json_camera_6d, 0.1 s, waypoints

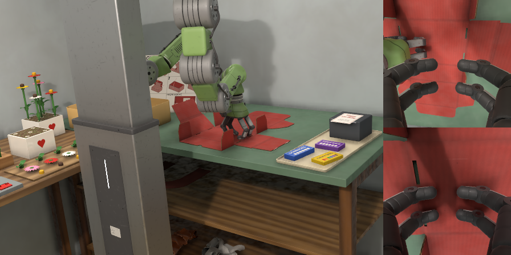R 186 41 1979, 9 95 30, -73 -14 67, 25, tips 19 -20 131, 18 20 131, -18 20 131, -18 -20 131. L 64 -143 2022, 18 97 19, -71 -1 70, 24, tips 18 20 130, 18 -20 130, -18 -20 131, -18 20 130. Base. Camera 629, -9 -95 -29
{"right": {"position": [0.186, 0.041, 1.979], "rotation": [-0.673, 0.279, -0.685, -0.734, -0.138, 0.665], "gripper": 0.025, "thumb": [0.019, -0.020, 0.131], "index": [0.018, 0.020, 0.131], "middle": [-0.018, 0.020, 0.131], "ring": [-0.018, -0.020, 0.131]}, "left": {"position": [0.064, -0.143, 2.022], "rotation": [-0.682, 0.259, -0.683, -0.709, -0.009, 0.705], "gripper": 0.024, "thumb": [0.018, 0.020, 0.130], "index": [0.018, -0.020, 0.130], "middle": [-0.018, -0.020, 0.131], "ring": [-0.018, 0.020, 0.130]}, "base": [0.000, 0.000, 0.000]}

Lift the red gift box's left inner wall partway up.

{"right": {"position": [0.185, 0.051, 1.979], "rotation": [-0.675, 0.272, -0.686, -0.732, -0.136, 0.667], "gripper": 0.033, "thumb": [0.018, -0.023, 0.134], "index": [0.018, 0.025, 0.134], "middle": [-0.018, 0.021, 0.133], "ring": [-0.018, -0.021, 0.132]}, "left": {"position": [0.065, -0.143, 2.024], "rotation": [-0.684, 0.258, -0.683, -0.708, -0.010, 0.706], "gripper": 0.024, "thumb": [0.018, 0.020, 0.130], "index": [0.018, -0.021, 0.131], "middle": [-0.018, -0.021, 0.131], "ring": [-0.018, 0.020, 0.130]}, "base": [0.000, 0.000, 0.000]}
